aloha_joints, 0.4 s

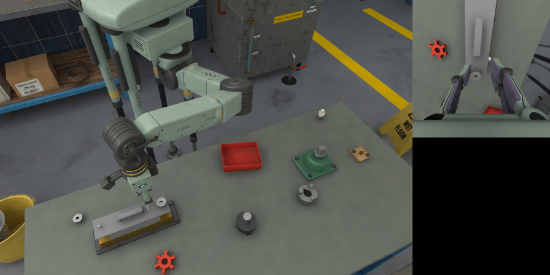R joints 1 107 75 90 72 104 11, 568 -389 988, 0 -1 -100, -96 28 0, 42. Torso joints 597. Base. Camera 958 -509 1670, -48 43 -77, 68 73 -2
[0.019, 1.873, 1.303, 1.566, 1.264, 1.823, 0.192, 0.35, 0.597, 0.000, 0.000, 0.000]

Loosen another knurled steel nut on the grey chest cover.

[-0.053, 1.824, 1.321, 1.613, 1.301, 1.805, 0.430, 0.35, 0.598, 0.000, 0.000, 0.000]
